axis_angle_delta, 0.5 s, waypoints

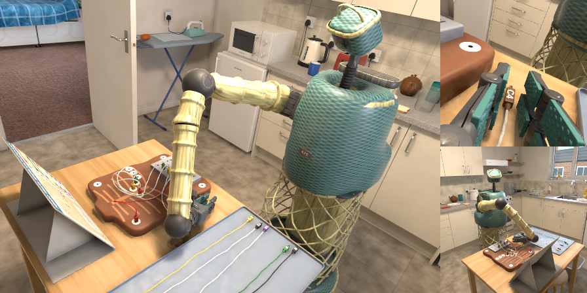R 587 -128 32, -89 -35 -27, -37 93 0, 21. Base. Camera 1241 535 846, -61 -60 -51, -75 65 12

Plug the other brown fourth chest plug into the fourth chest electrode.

position: -0.1 -0.1 -0.5; rotation: 0.60 0.79 0.13 0.1; gripper: 1.1
